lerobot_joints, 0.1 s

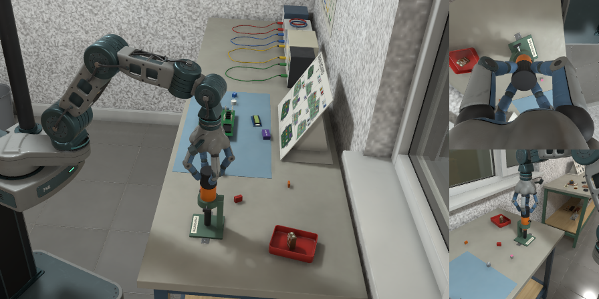R joints -31 21 27 80 -1 73 -125, 632 158 207, -1 0 -100, -71 70 1, 42, tips 0 -31 157, 30 0 157, 0 30 157, -30 0 157. Torso joints 588. Camera 1153 -872 1059, -35 76 -56, 90 44 4
{"j1.pos": -30.7, "j2.pos": 21.4, "j3.pos": 27.1, "j4.pos": 79.7, "j5.pos": -1.2, "j6.pos": 73.5, "j7.pos": -125.3, "grip.pos": 26, "thumb_x.pos": 0.0, "thumb_y.pos": -30.8, "thumb_z.pos": 156.8, "index_x.pos": 30.5, "index_y.pos": 0.0, "index_z.pos": 156.7, "middle_x.pos": 0.0, "middle_y.pos": 30.1, "middle_z.pos": 156.9, "ring_x.pos": -30.5, "ring_y.pos": 0.0, "ring_z.pos": 157.0, "t1.pos": 587.7}

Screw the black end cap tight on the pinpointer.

{"j1.pos": -32.3, "j2.pos": 23.6, "j3.pos": 27.5, "j4.pos": 79.1, "j5.pos": -1.2, "j6.pos": 73.5, "j7.pos": -108.2, "grip.pos": 17, "thumb_x.pos": 0.0, "thumb_y.pos": -8.3, "thumb_z.pos": 146.2, "index_x.pos": -5.5, "index_y.pos": 0.0, "index_z.pos": 136.7, "middle_x.pos": 0.0, "middle_y.pos": -5.3, "middle_z.pos": 137.0, "ring_x.pos": 4.9, "ring_y.pos": 0.0, "ring_z.pos": 137.1, "t1.pos": 587.8}
